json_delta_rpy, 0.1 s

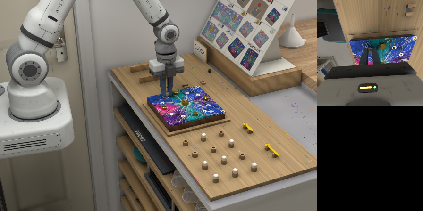R 505 52 71, -1 0 -100, 99 16 -1, 12. Base. Camera 115 -1494 952, 20 84 -51, 97 -24 -2

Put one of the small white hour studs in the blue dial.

{"arm": {"position": {"x": 0.0, "y": 0.0, "z": -2.0}, "grip": 0.00}}
